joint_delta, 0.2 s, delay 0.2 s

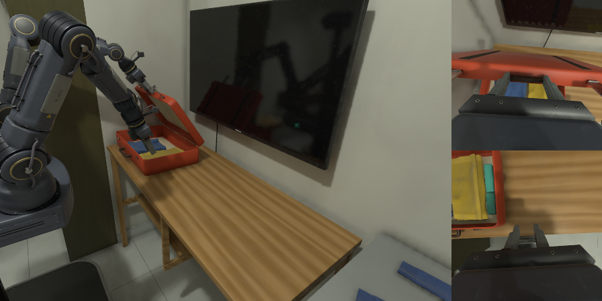R joints -16 29 9 114 -55 38 63, 469 -85 173, 37 1 -93, 2 -100 0, 29. L joints -7 18 -1 87 -30 40 15, 607 240 356, 63 -1 -77, -2 -100 0, 70. Torso joints 494. Base. Camera 112 -996 581, 59 71 -39, 78 -62 6

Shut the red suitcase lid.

R500500500501500500500500 L499489501521505515502494 B500500500
